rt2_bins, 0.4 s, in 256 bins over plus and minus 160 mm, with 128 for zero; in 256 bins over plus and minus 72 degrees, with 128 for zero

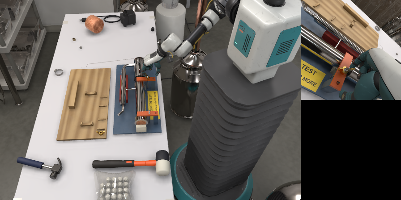R 256 -393 850, 0 0 -100, 94 -35 0, 33, tips 15 15 124, 16 82 126, 6 43 74, -10 40 66, -22 39 60. Base. Camera 678 593 1870, -26 -60 -76, -92 39 0

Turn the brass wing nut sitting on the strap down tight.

0 122 129 128 128 128 128 203 128 128 128 128 126 127 128 128 128 128 128 128 128 128 128 128 128 128
